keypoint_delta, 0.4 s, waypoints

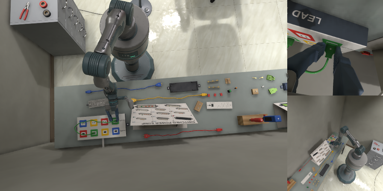R -192 1234 0, 8 57 -82, 100 -1 9, 28. Base. Camera 1307, 1 99 14, 100 -1 0

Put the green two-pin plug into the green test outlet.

R500498500486501499512501501 B500500500
